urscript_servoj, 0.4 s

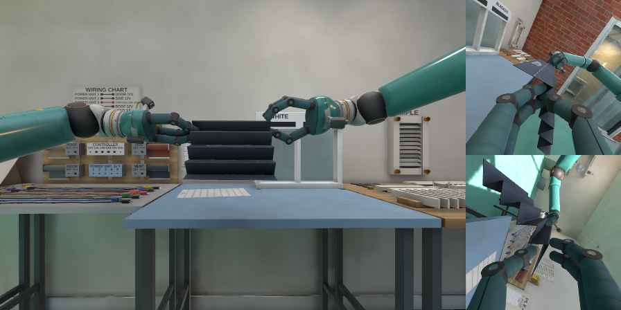R joints 120 72 -102 79 18 58 50, 600 -90 1057, 3 99 -14, -45 14 88, 19, tips 0 -19 145, 12 18 146, -12 17 146. L joints 69 53 -17 87 -51 60 -123, 594 90 1038, 13 -99 -8, -89 -15 44, 0, tips 0 2 143, 12 -3 145, -12 -1 145. Torso joints 385. Base. Head 0 0. Camera 186 0 982, 100 0 0, 0 -100 0
servoj([2.1007, 1.2490, -1.7874, 1.3860, 0.3162, 1.0169, 0.8727]) # right
rq_move(217) # right
set_thumb([0.000, -0.019, 0.145]) # right
set_index([0.012, 0.018, 0.146]) # right
set_middle([-0.012, 0.017, 0.146]) # right
servoj([1.2053, 0.9187, -0.2919, 1.5145, -0.8858, 1.0462, -2.1418]) # left
rq_move(255) # left
set_thumb([0.000, 0.002, 0.143]) # left
set_index([0.012, -0.003, 0.145]) # left
set_middle([-0.012, -0.001, 0.145]) # left
set_torso([0.385])
set_base([0.000, 0.000, 0.0000])
set_head([-0.0015, 0.0010])

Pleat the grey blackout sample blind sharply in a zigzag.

servoj([1.8866, 1.1496, -1.5881, 1.2276, 0.3717, 1.2325, 0.2299]) # right
rq_move(215) # right
set_thumb([0.000, -0.018, 0.145]) # right
servoj([1.2052, 0.9199, -0.2912, 1.5180, -0.8860, 1.0443, -2.1394]) # left
set_thumb([0.000, -0.017, 0.131]) # left
set_index([0.012, 0.012, 0.137]) # left
set_middle([-0.012, 0.016, 0.137]) # left
set_base([0.000, 0.000, -0.0001])
